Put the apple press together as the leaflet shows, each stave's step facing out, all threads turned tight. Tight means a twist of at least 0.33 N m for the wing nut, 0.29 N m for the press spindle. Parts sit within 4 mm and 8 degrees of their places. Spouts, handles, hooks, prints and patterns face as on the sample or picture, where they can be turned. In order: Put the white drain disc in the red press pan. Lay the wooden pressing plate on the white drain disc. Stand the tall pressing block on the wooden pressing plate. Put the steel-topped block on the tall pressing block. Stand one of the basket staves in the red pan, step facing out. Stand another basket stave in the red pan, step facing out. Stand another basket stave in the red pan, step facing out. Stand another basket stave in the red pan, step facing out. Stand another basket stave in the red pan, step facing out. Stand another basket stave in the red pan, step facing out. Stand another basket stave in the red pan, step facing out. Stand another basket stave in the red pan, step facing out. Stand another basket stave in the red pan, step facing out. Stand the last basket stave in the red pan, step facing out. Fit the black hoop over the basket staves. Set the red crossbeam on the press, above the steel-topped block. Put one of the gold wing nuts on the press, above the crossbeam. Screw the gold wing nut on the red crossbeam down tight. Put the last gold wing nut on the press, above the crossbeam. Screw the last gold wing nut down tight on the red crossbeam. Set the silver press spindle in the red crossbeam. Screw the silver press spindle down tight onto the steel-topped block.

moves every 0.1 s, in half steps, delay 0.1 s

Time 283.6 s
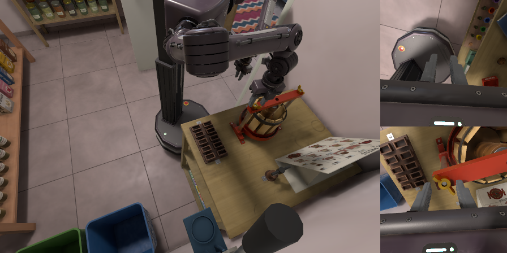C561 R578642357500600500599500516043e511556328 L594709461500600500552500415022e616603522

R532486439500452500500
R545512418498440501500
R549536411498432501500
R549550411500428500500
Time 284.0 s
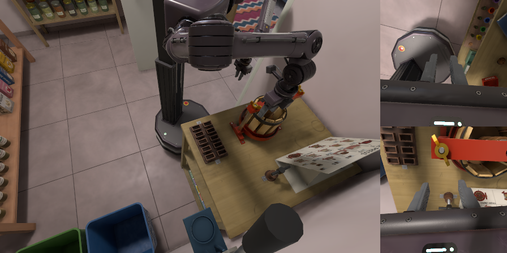C561 R586639342499600500584501554050e513554330 L594709461500600500553500415022e616602522

R549558414499428498500e551530498
R547562415499428498500e555548493
R544566414499428498500e558560491
R543566415499428498500e559562495
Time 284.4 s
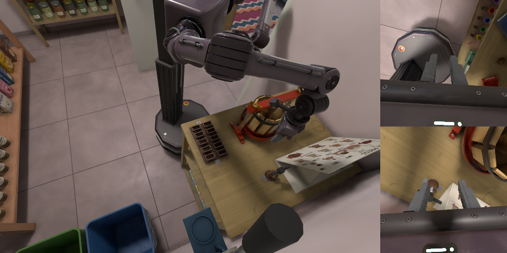C561 R597652323499600500544500590050e524561330 L594709461500600500552500415022e616603522

R542566413499428498500e562568500
R538566416499428498500e568574509
R532564424499434498500e567576516
R526558438499442498500e565580522
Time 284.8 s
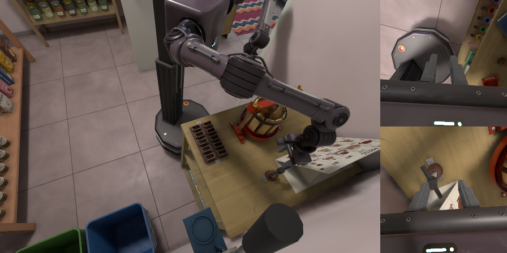C561 R607667304499600500491500600050e536575330 L594709461500600500552500415022e616603522

R515548461499462498500e545564518
R505538485500480500500e528542513
R498520497e514520507
Re510514505
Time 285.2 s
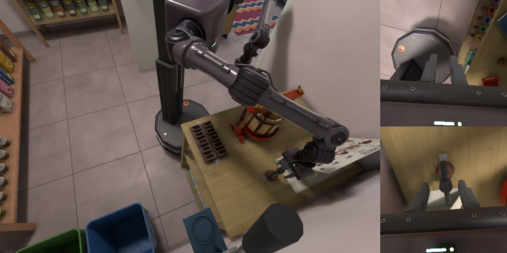C561 R610677296499600500467500594050e545587333 L594709461500600500552500415022e616603522

hold
hold
R497500502
hold
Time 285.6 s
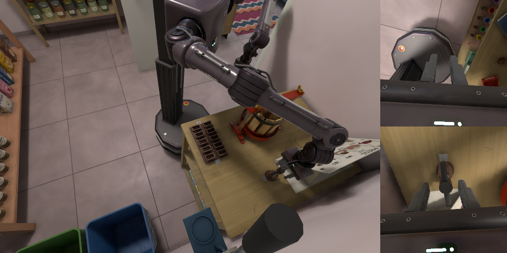C561 R610677296500600500467500594050e546588333 L594709461500600500553500415022e616602522

R502498506499498498500
R511498514499496498500
R513510516500496500500
R507536510500494500500
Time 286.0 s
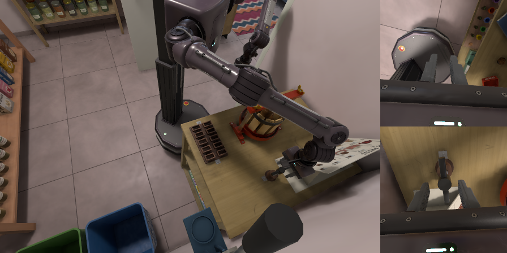C561 R611677298500600500465500594050e546588333 L594709461500600500552500415022e616602522

R502546503e518542512
R497538499e514538510
R496522500500500500460e513524508
R495508503500500500460e510514508
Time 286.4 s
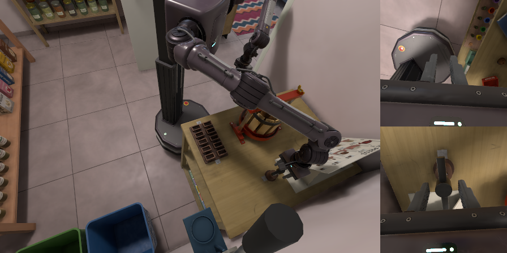C561 R613686298500600500463500593050e549594335 L594709461500600500552500415022e616603522

R495502503500500500460
hold
R497500502499500498460
R497498502499500498467
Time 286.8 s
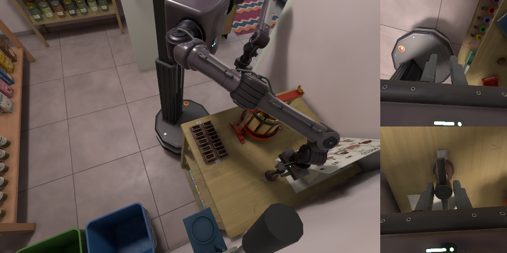C561 R613687298500600500463500593028e550595336 L594709461500600500552500415022e616603522

hold
hold
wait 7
R493496504
hold
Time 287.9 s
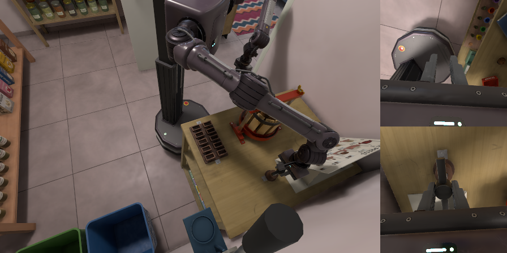C561 R613687299500600499463501593027e549595335 L594709461500600500552500415022e616603522

hold
hold
R498476504
R498454504
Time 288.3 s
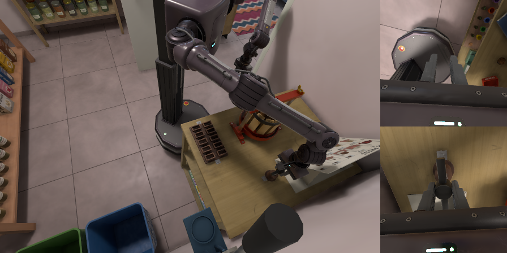C561 R613686299500600499463501593027e548595334 L594709461500600500552500415022e616603522

R495442503
R493440504
R494440513
R496442527
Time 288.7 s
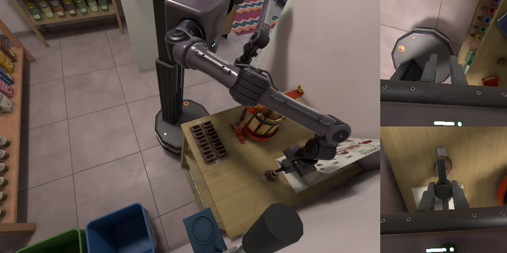C561 R613674299501600499463501593027e547588334 L594709461500600500552500415022e616603522

R492434550
R489424571501500502500
R490418583e477440505
R489418590e482432516
